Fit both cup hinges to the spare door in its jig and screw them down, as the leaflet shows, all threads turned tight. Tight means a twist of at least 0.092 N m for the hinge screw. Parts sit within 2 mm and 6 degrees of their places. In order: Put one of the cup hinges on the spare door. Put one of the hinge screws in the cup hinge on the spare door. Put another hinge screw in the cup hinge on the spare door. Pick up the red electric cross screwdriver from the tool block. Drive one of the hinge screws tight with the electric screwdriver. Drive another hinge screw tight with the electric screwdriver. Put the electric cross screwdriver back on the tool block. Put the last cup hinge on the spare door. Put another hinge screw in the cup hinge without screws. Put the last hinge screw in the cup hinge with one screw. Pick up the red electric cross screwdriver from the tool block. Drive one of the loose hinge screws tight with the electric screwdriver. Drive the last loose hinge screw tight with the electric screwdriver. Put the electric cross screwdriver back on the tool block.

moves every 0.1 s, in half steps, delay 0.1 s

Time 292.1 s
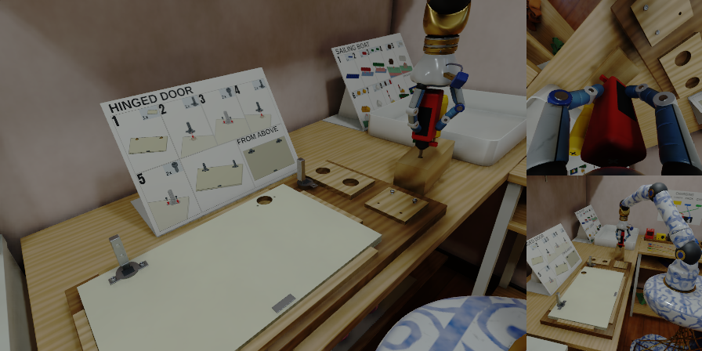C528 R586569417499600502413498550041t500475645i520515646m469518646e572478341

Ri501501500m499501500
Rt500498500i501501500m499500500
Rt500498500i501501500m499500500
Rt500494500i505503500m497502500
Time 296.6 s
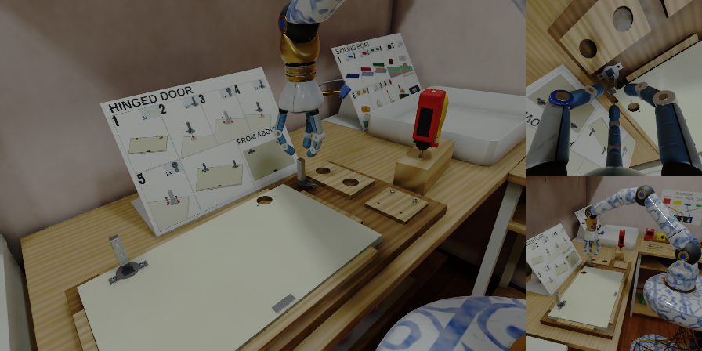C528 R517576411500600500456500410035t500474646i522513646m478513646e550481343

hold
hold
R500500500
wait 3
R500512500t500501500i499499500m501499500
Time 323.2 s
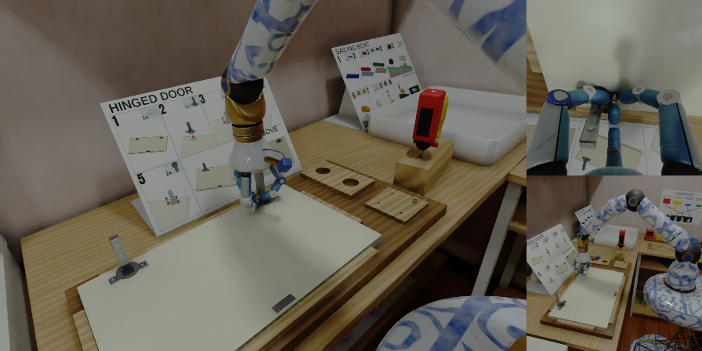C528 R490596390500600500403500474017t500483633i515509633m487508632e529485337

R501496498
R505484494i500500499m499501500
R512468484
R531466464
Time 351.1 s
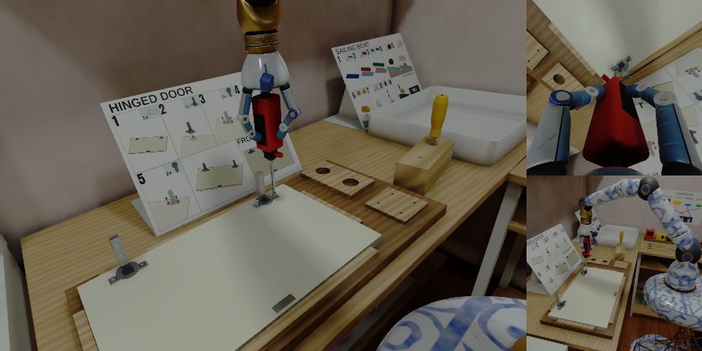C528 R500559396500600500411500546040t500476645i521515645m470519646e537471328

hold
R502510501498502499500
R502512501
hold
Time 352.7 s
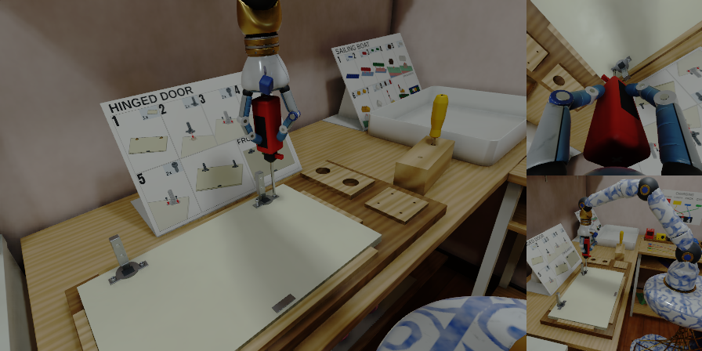C528 R500560396500600499412500547040t500477645i522513646m472520646e537472329

R500498500500500500500i463488478m537476475
Rm536474475
Ri459491477m534472475
Ri457494477m531468475
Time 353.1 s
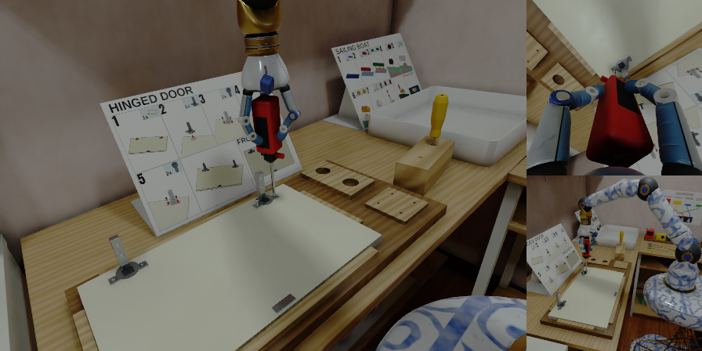C528 R500560397500600499411500546040t500477645i527509646m478525645e537472329

Ri455498476m527465476
Ri454500476m525464477
R500498500502496501500i453500475m524463477
R500498500502482501500t501523489i453501475m523462478
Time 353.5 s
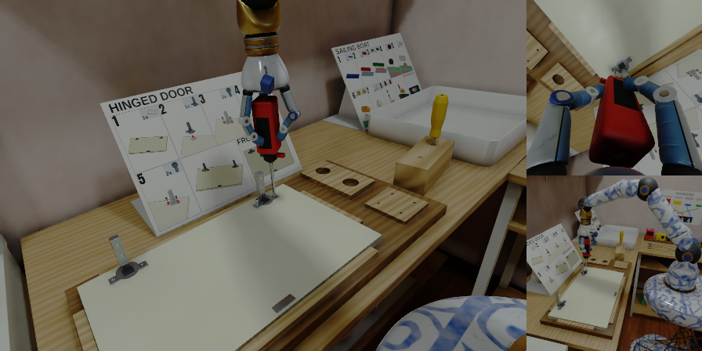C528 R500560396500600499411501545040t500477645i528506646m481527644e537472329

R499498502500474500500t501523489i453502475m523462478
R501498503500472500500
R504498502502470501500t501523489i454500475m526464477
R503498499502470501500
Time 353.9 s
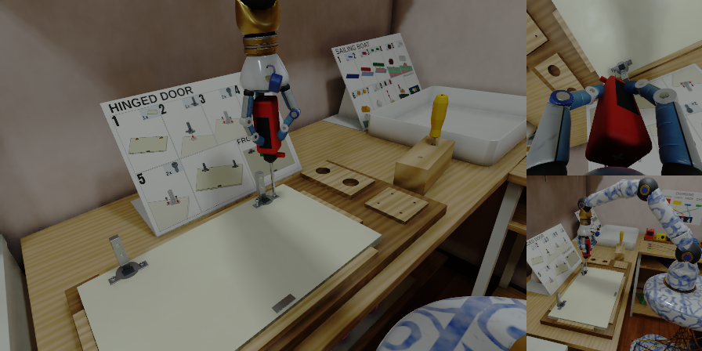C528 R499560396501600499404501527040t500476645i524511646m475522645e537472330

R504498502500470500500t501523488i458497476
R503498504500470500500
R503496504500468500500t501523488i463494477m535470476
R501496503500468500500t501523489i466492479m538473477
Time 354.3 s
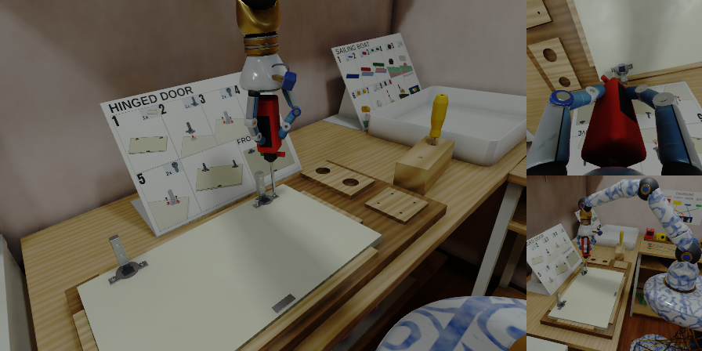C528 R500560396501600499400501503040t500477645i517516645m466516646e539472330

R503494504499478502500
R502494501499492502500i471489481m543479476
Ri473488482m544480476
Ri474486482m545481475
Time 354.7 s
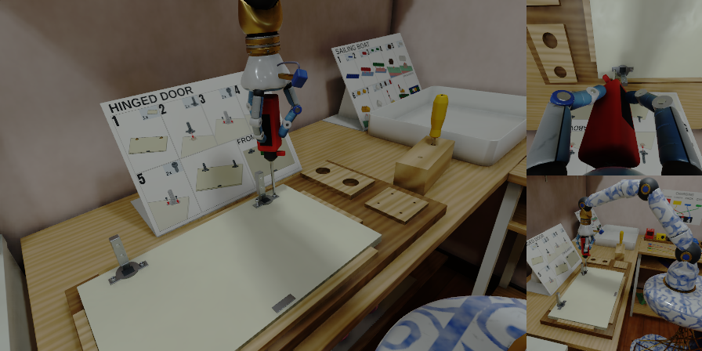C528 R500560397500600499401500486041t500478645i512519644m461513646e540472331

Rm546482475
R501494498502496501500i475485482m546483475
R501494498502486501500
R500496500500480500500i475484482m546483475
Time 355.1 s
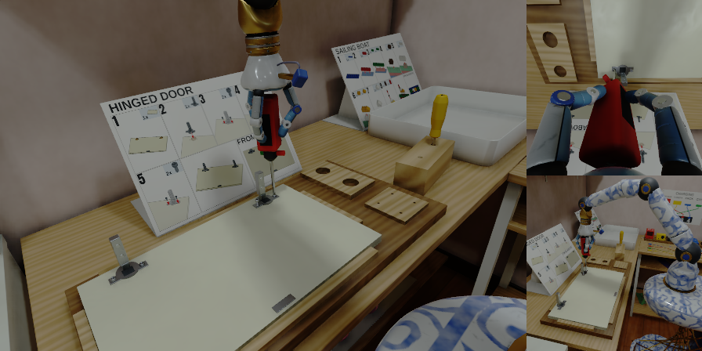C528 R500560397500600500401500484040t500478645i513518644m462514647e540472331

R500498500500478500500i475483482m547484475
R500500500500484500500
Rt499521490i474483482m547484475
hold
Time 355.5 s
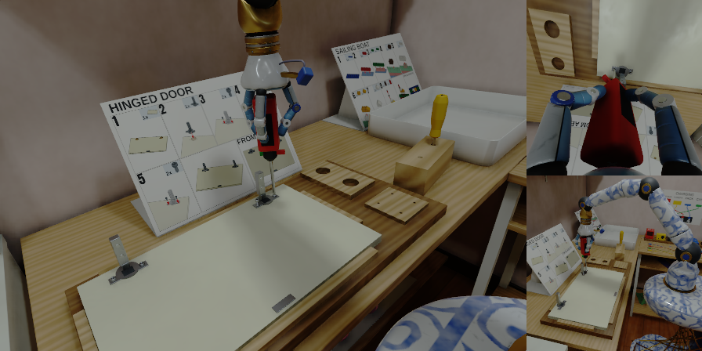C528 R500560397500600500404500471040t500478645i516517645m465517647e541472331

hold
hold
Rt499521490i471484481m544481475
Rt499521490i470484480
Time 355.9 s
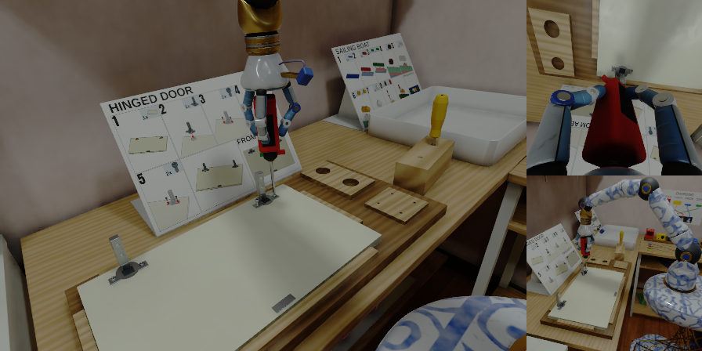C528 R500560397500600500404500471040t500478645i518515645m467519646e541472331

Rt499521490
R500500500t499521490m543480474
Rt499521490
Rt499521490m542480475
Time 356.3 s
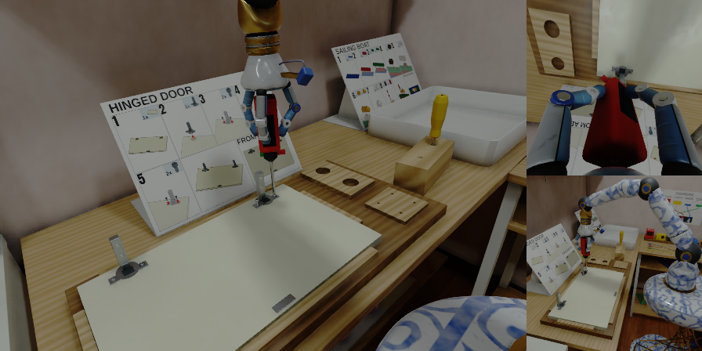C528 R500560397500600500404500471040t500477645i519514645m468520646e541472331

Rt499521490i469486480
R500498500t499521490
R500492500t499521490
R500486500t499520490
R498478495t498520490
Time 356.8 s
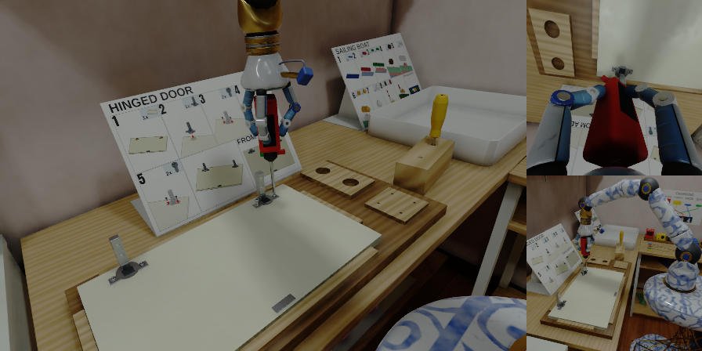C528 R500559397500600499404500471040t500477645i520514646m469520646e541472331

R493474488t498520490
R484476477t498520490
R479484470501500503500t498520490i468487480
R471492473t498520490m541479475
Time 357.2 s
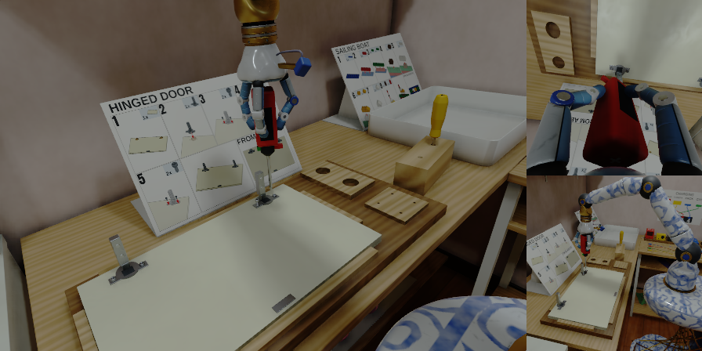C528 R499555395500600500404500471040t500477645i520514646m469520646e541470329

R469494481501500503500t498520490
R471498491t498520490
R476498495t498520491i468488481
R484498497t498520491
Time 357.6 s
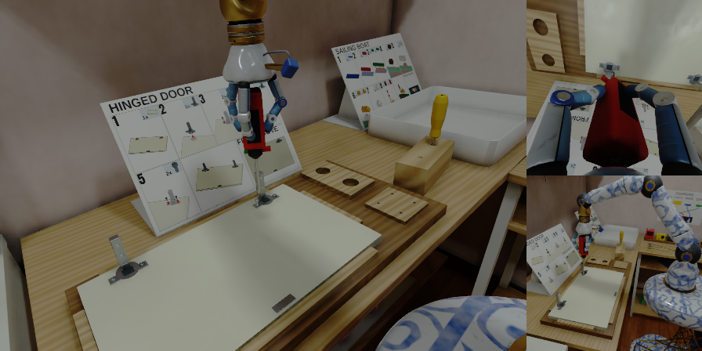C528 R493554390499600500404499471040t500477645i520514646m469520646e539469326

R492498498t498520491
Rt498520490
Rt498520490
R500498500t498520490
Rt498520490
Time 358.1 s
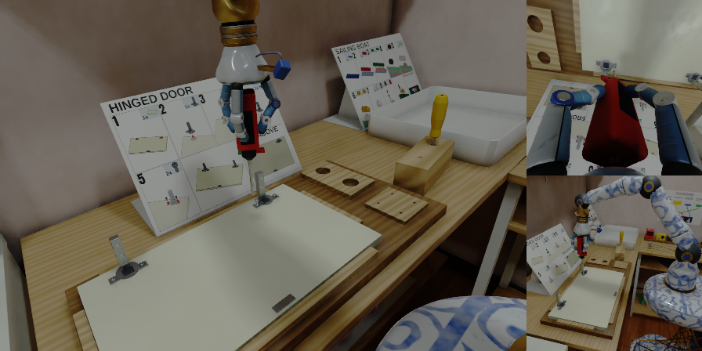C528 R490555390498600500404499471040t500477646i520514646m469520646e538469327

Rt498520490
Rt498520490i468489481
Rt498520490
Rt498520490
Rt498520490
Rt498520491m540478476
R501498498t498520491
R503500495501500498500t498520491
R506504496499500497500t498520491
R507506495499500497500t498520490m541479475
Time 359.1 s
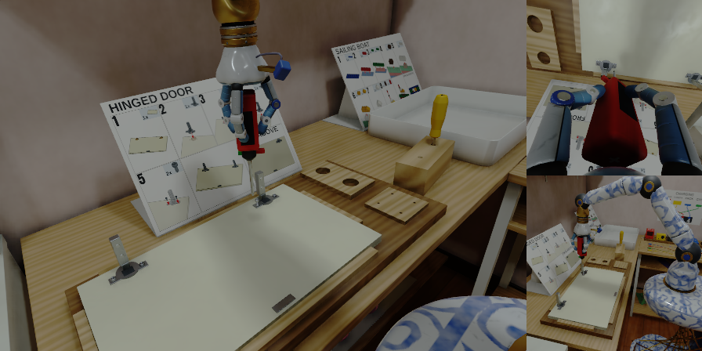C528 R490555390499600500404499471040t500477646i520514646m469520646e538469327

R504506497499500497500t498520491i468490482
R499504497t498520491
R498504499t498520491
R500504500t498520491
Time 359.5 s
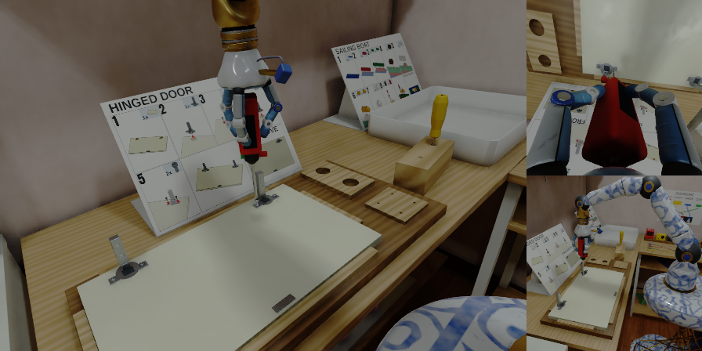C528 R491556389501600500404501471040t500477646i520514646m469520646e538470327

R502504501t498520491
R500504500t498519491
R500498500t498519491
Rt498519491
Rt498519491i469490482
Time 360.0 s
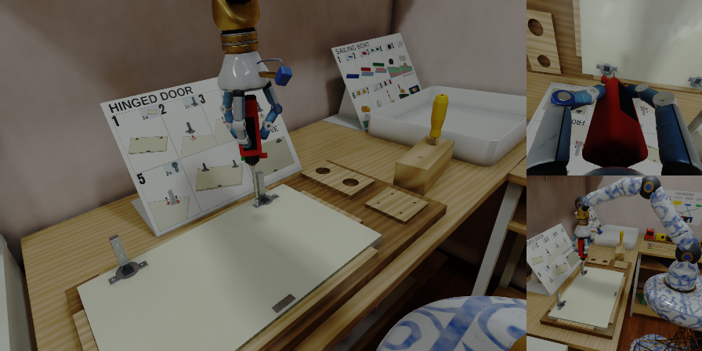C528 R491557389501600500404501471040t500477646i520514646m469520646e538470327

Rt498519491
Rt498519491
Rt498519491
Rt498519491
R500502500t498519491
R500508500t498519491
R500512500t498519491
Rt498519491
Rt498519491i468491482m540479476
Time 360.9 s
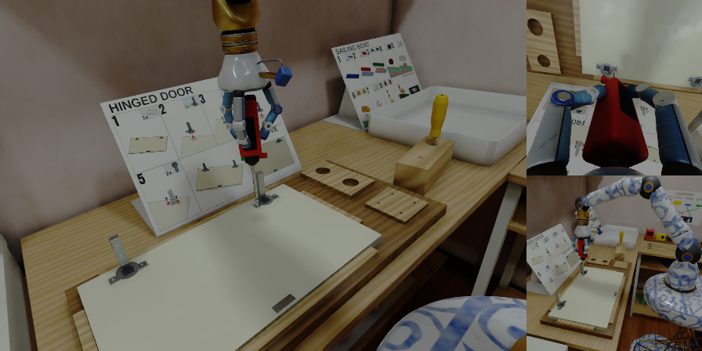C528 R491557389501600500404501471040t500477645i520514645m469520646e538470327

Rt498519491
Rt498519492
R501510498500502500500t498518492
Rt498518492m540478476
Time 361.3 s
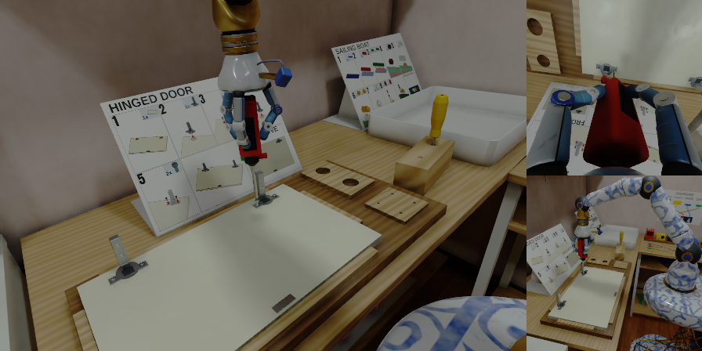C528 R491558389501600500404501471040t500478645i520515645m469520646e538470327

R500510500t498518492
Rt498518492
R500510500t498518492
Rt498518492
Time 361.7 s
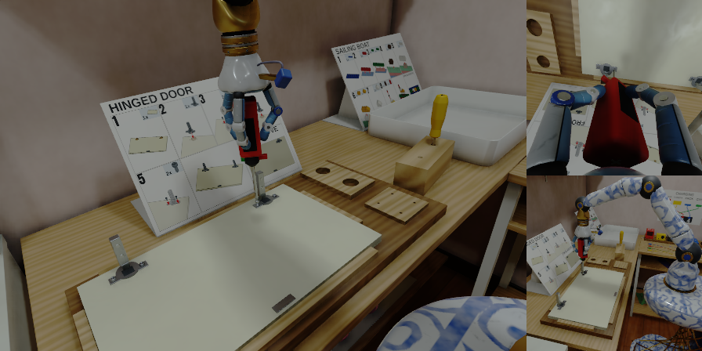C528 R491558389500600500404500472040t500478645i520515645m469520646e538470327

R500510500t498518492
Rt498518492
R501510503498502499500t498518492
Rt498518492
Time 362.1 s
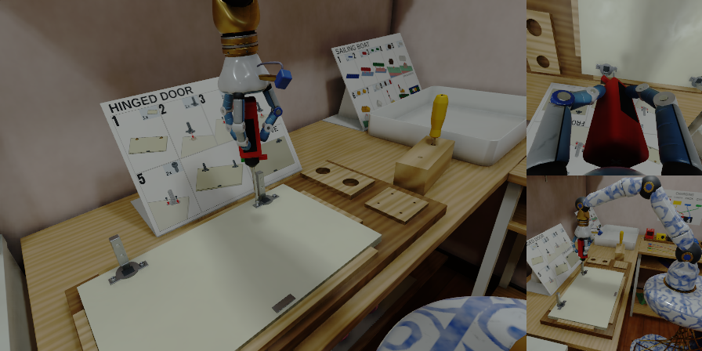C528 R491558389500600500404501472040t500478645i520515645m469520646e537470327

R500510500t498518492
R500510500t498518492
R500510500t498518492
Rt498518492
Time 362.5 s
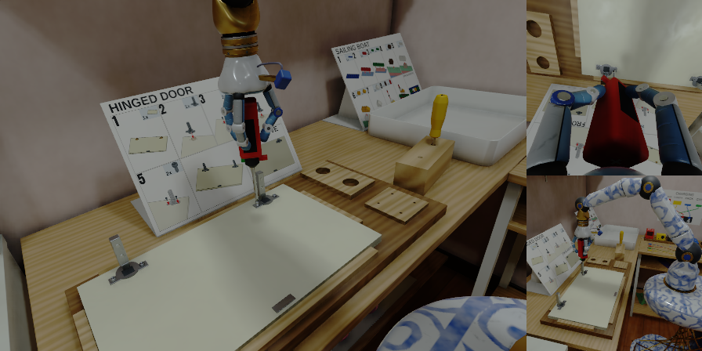C528 R491559389501600500404501473040t500478645i520515645m469520646e537470327

R500510500t498518492
R500510500t498518492
R500510500500502500500t498518492
Rt498518492
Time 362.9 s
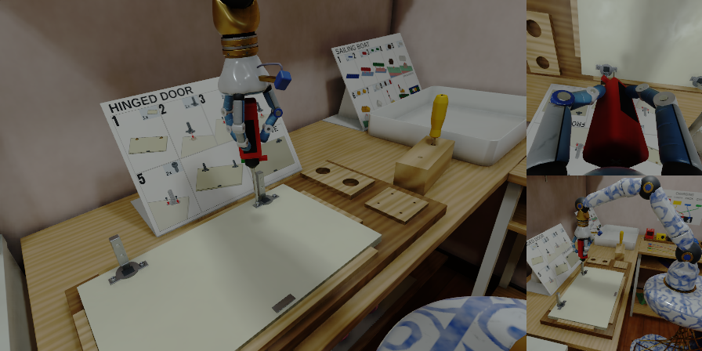C528 R491559389501600500404501473040t500478645i520515645m469520646e537470327

R501510498t498518492
Rt498518492
R500510500t498518492
Rt498518492
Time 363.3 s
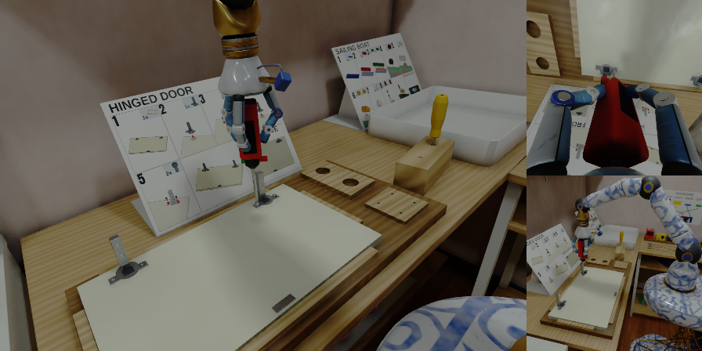C528 R491559389500600500404500474040t500477645i520515645m469520646e537470327

R502510501t498518492
Rt498518492
R500512500t498518492
Rt498518492
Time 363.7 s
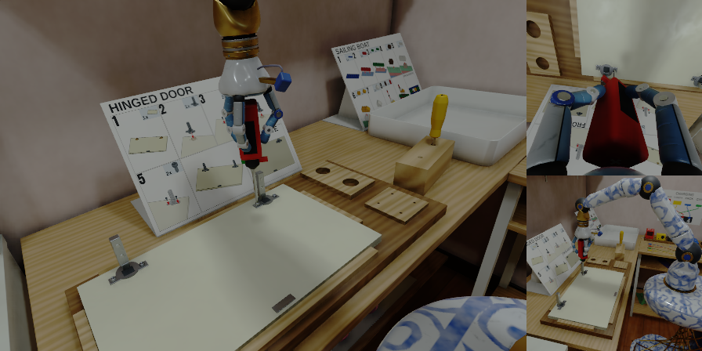C528 R491559389500600500404500474040t500477645i520515645m469520646e537470327

R500510500498502499500t498518492
Rt498518492
Rt498518492
R500510500500500500500t498518492
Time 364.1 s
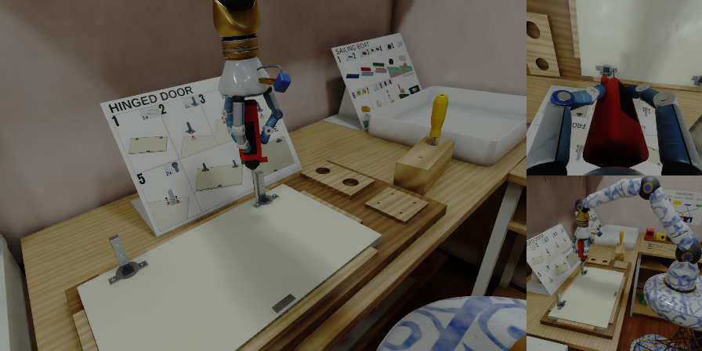C528 R491560389501600500403500474040t500477645i520515645m469520646e537471328

Rt498518492m541479476
Rt498518492
Rt498518492
R501510498500502500500t498518492
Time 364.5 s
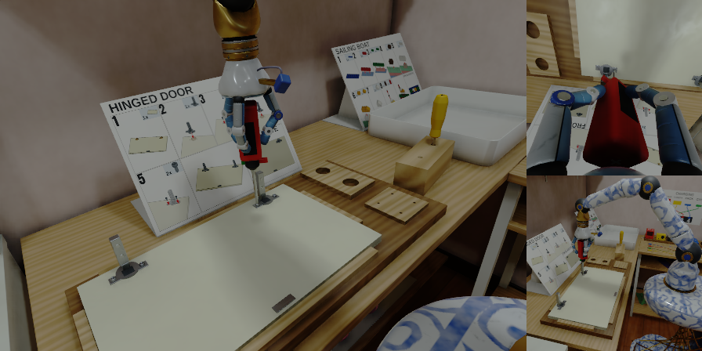C528 R491560389500600500403500474040t500478645i520515645m469520646e537471328

Rt498518492
Rt498518492
Rt498518492
R500510500t498518491i467492482m539477476
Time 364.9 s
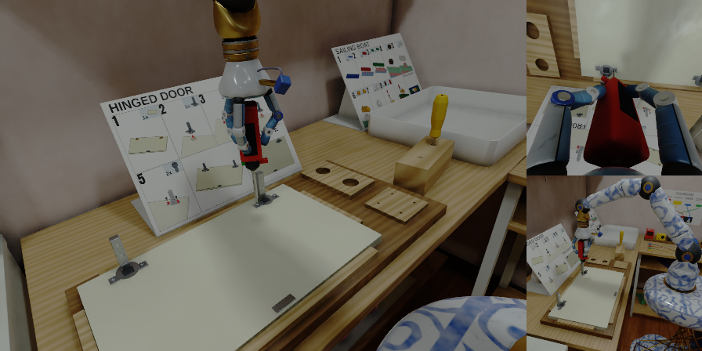C528 R491560389500600500403500475040t500478645i521514646m470521645e537470327

Rt498518491m539476475
R500498500500500500500t498518491i465495482m537473475
Rt498518492m535471475
Rt498518492i461499481m532468475
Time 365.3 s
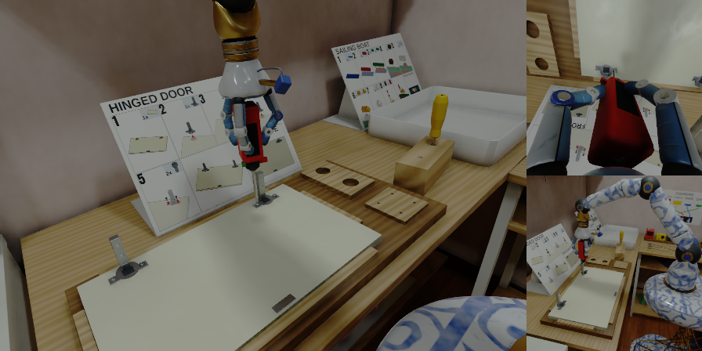C528 R491560389501600500404501473040t500478645i526510646m477527644e537470328

Rt499519491m529466476
hold
R503498499501498503500t499519491i459501481m528465477
R502498501501484503500t499520491i459502481m527464477
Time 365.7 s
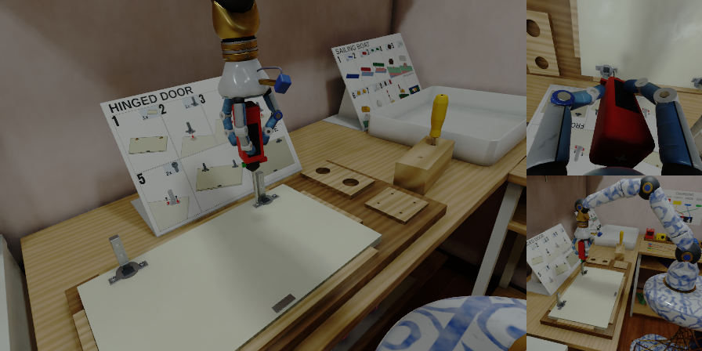C528 R491560389501600500404501471040t500478645i526509646m479527644e537470328

R499498502500474500500
R501498503500472500500t499521490m528464477
R501498503500470500500
R504498502501470503500
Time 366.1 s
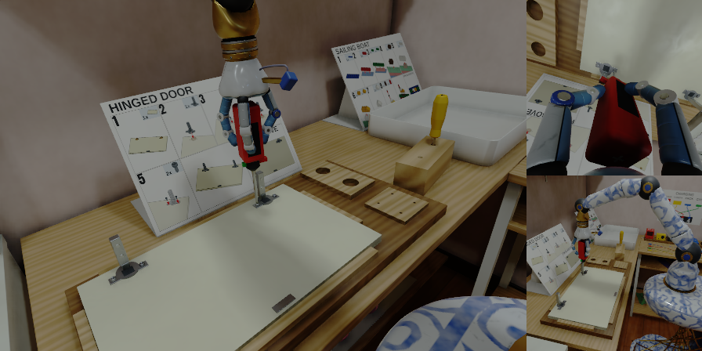C528 R491560389501600500412501453040t500477646i523513646m473522645e538471328

R504498502501468503500t499522489i465496481m533469476
R501498503500468500500
R501496503500468500500t499521490i469493483
R499496502500470500500t499521489i471492484m540475476
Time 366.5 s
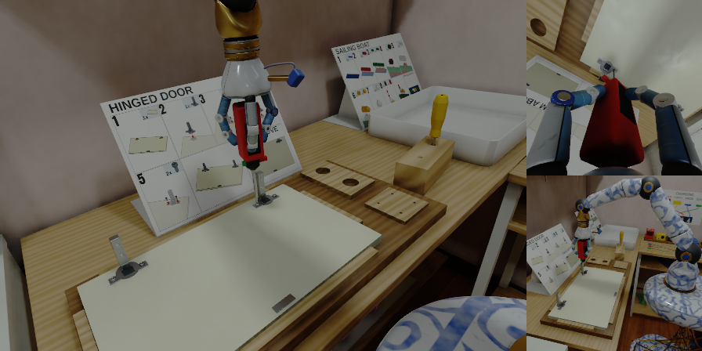C528 R492560390500600500426500433040t500477646i516517645m465516646e540471329

R498494499500476500500t499521489i474491485m542478476
R498494499t498521490i476489486m544480476
Rt498521490i477488486m545481476
Rt498520490i477487486m545481476
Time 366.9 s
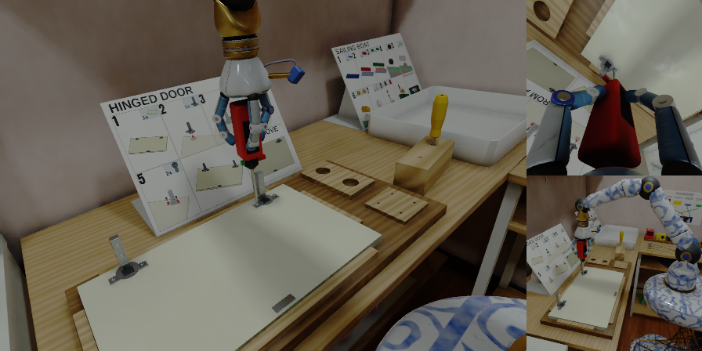C528 R491560390500600500436500424040t500478645i514518644m463514646e540471330

R500498500500500500500t498520490m545481475
R500494500t498520490i477487485m545482475
R500484500t498520490i477487485
R505472498t498520490i476487485m545482475
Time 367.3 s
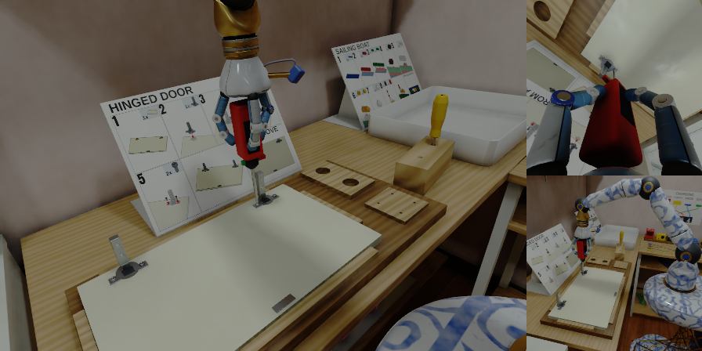C528 R491559390501600500436500423040t500478645i515517645m464516646e540471330

R516462499t498520490i475487485
R535464501500502500500t498520490
R556470504500508500500t498520490i474487484
R572478508500518500500t498520490
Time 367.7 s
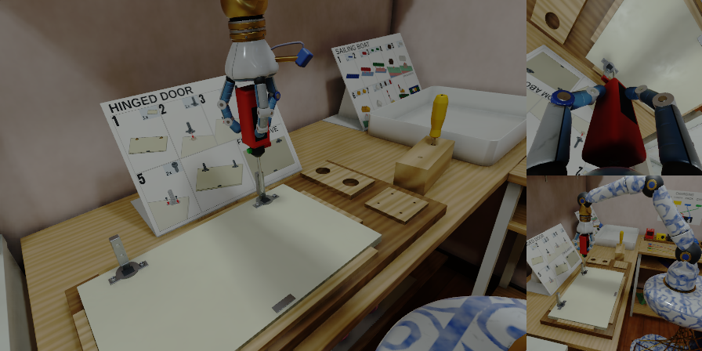C528 R496552390500600501435501424040t500478645i518516645m466518646e543468327

R578486513500528500500t498520490m543480475
R579492520500536500500t498520490
R577494525498538499500t498520490i472488483
R578494526498538499500t498520490
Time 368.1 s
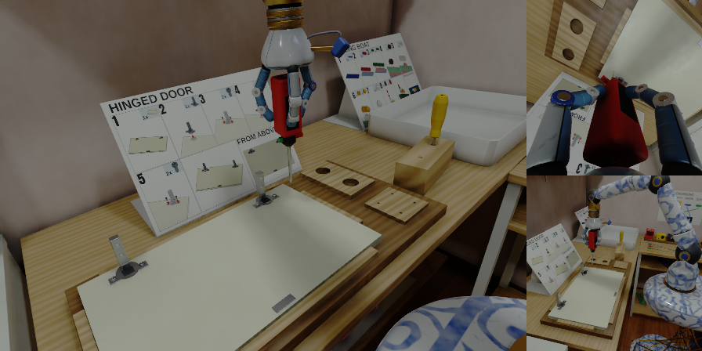C528 R514550394500600500418500443040t500478645i519515646m468520646e550465325

R579494524500538500500t498520490
R580494523500540500500t498520490
R580494523500540500500t498520490
R579496524500538500500t498520491
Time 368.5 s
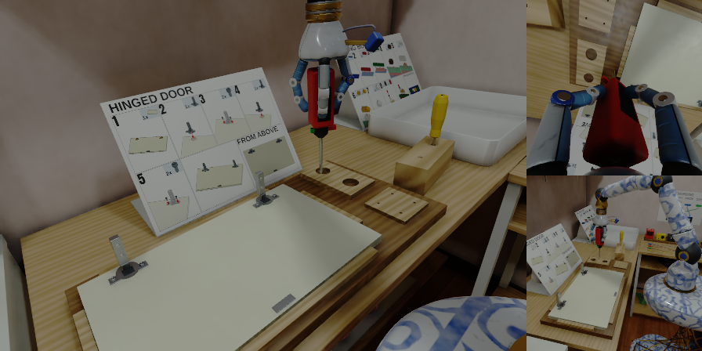C528 R528549399500600500406500465040t500478645i519515646m468520645e554464325

R579494524500538500500t498520491
R577494524501538498500t498520491
R576494523501538498500t498520490
R579496524500538500500t498520490
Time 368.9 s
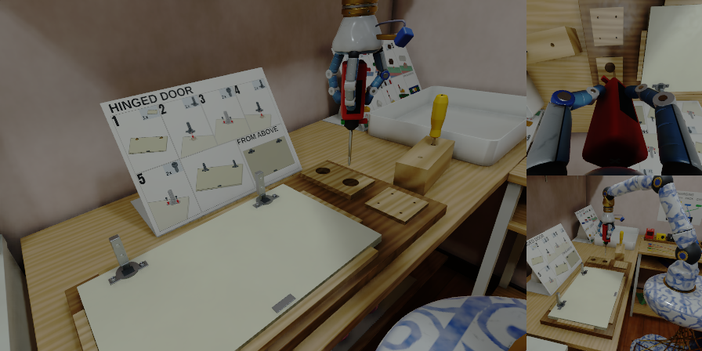C528 R545549405500600500400500492040t500478646i519515646m468520645e558465327

R579496524500538500500t498520490
R579494524500538500500t498520490i470489483
R576494523501538498500t498520490
R577496524501538498500t498520490
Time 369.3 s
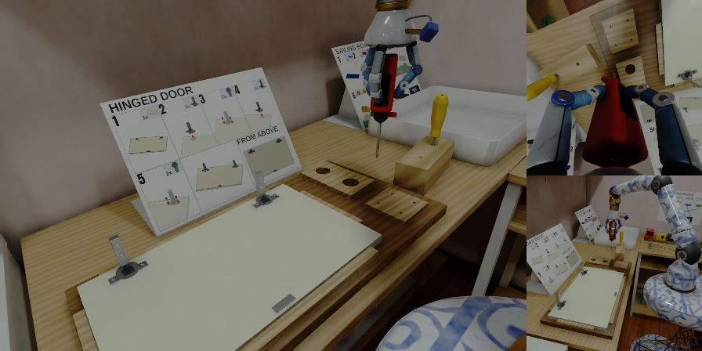C528 R561548410500600499402500519040t500478646i519515646m468520645e563468330

R581496521502540501500t498520490m541479476
R580494523502536501500t498520490
R577494524500528500500t498520490
R559500519501518498500t498520491
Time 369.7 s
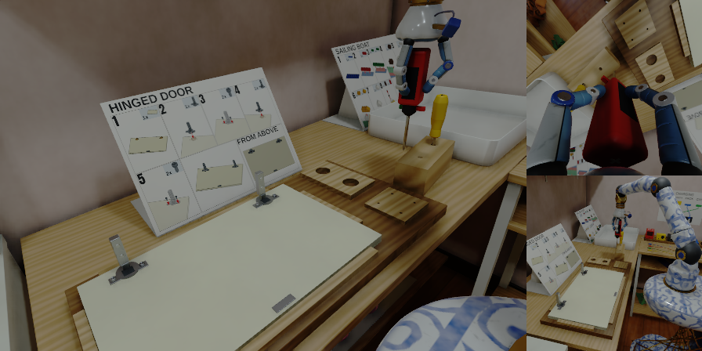C528 R579547416500600499411500546040t500478646i519515646m468520645e569473336

R533512509t498520491
R514514502t498520491
R510512503t498520490
R510506503t498520490
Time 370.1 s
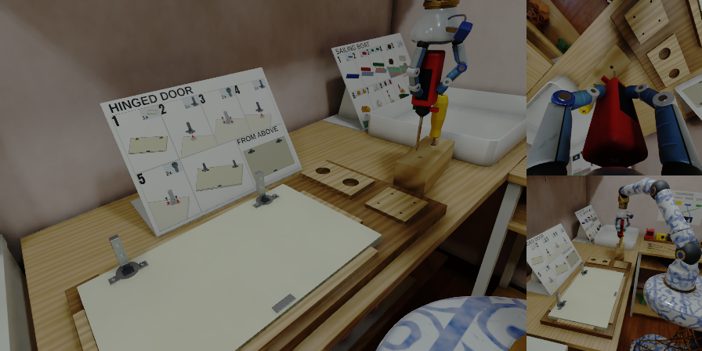C528 R584550418500600500413500549040t500478646i519515646m468520645e571475338

Rt498519490
R500498500t498519490i470490482
Rt498519490
Rt498519490
